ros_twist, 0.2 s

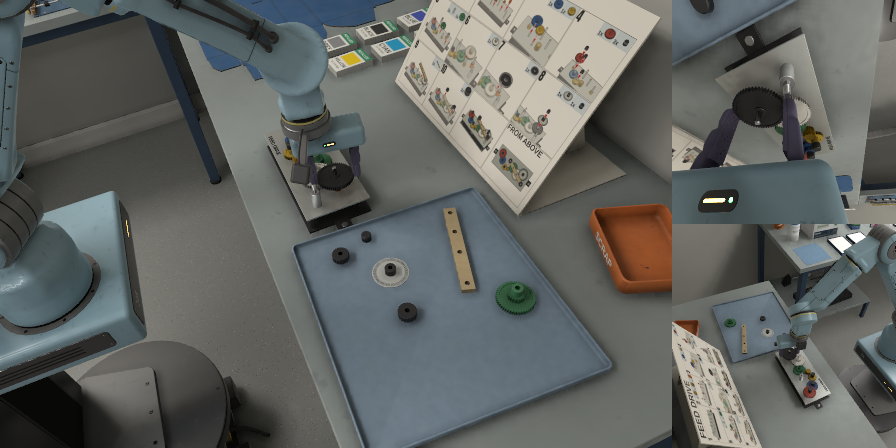R 524 -90 68, 1 0 -100, -98 20 -1, 54. Base. Camera 396 -674 589, 16 67 -73, 92 -36 -12

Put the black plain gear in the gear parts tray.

twist: {linear: {x: -0.002, y: -0.001, z: 0.116}, angular: {x: 0.00, y: 0.00, z: 0.00}}
gripper: {position: 0.044}
cmd_vel: {linear: {x: 0.000, y: 0.000}, angular: {z: 0.00}}
